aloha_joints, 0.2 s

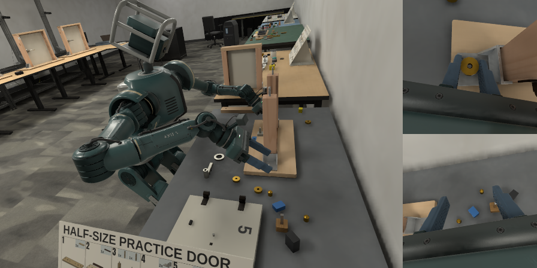R joints 106 77 -104 124 50 -52 57, 524 -309 952, 81 7 -58, 9 -100 1, 75. L joints 19 59 -28 116 39 -57 32, 518 297 787, 70 -14 -70, -17 -98 2, 29. Torso joints 282. Base. Camera 568 -900 1378, -32 82 -48, 95 29 -14
[0.337, 1.021, -0.491, 2.016, 0.687, -0.996, 0.557, 0.26, 1.848, 1.349, -1.822, 2.169, 0.872, -0.904, 0.997, 0.68, 0.282, 0.000, 0.000, 0.000]

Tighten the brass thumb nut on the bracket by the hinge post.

[0.405, 1.121, -0.550, 1.900, 1.119, -0.826, 0.058, 0.20, 1.848, 1.348, -1.822, 2.168, 0.872, -0.904, 0.997, 0.68, 0.282, 0.000, 0.000, 0.000]
